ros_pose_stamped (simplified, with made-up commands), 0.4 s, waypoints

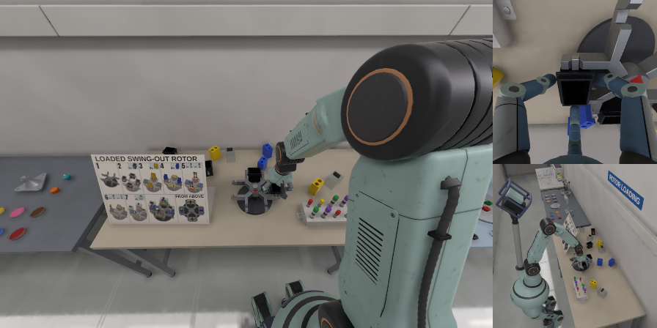R 427 -48 94, 21 -3 -98, 69 71 13, 66, tips 0 -41 146, 36 20 147, -36 20 146. Base. Camera 51 188 683, 66 -18 -73, -27 -96 0
pose: {position: {x: 0.4272, y: -0.0485, z: 0.0938}, orientation: {x: 0.377, y: 0.920, z: 0.026, w: 0.103}}
gripper: {position: 0.0659}
thumb: {thumb_x: 0.0000, thumb_y: -0.0411, thumb_z: 0.1463}
index: {index_x: 0.0357, index_y: 0.0200, index_z: 0.1466}
middle: {middle_x: -0.0355, middle_y: 0.0203, middle_z: 0.1462}
base: {forward: 0.0000, left: 0.0000, turn_left: 0.000}

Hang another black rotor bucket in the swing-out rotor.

pose: {position: {x: 0.4271, y: -0.0483, z: 0.2559}, orientation: {x: 0.377, y: 0.920, z: 0.027, w: 0.104}}
gripper: {position: 0.0667}
thumb: {thumb_x: 0.0000, thumb_y: -0.0414, thumb_z: 0.1464}
index: {index_x: 0.0360, index_y: 0.0203, index_z: 0.1467}
middle: {middle_x: -0.0361, middle_y: 0.0205, middle_z: 0.1463}
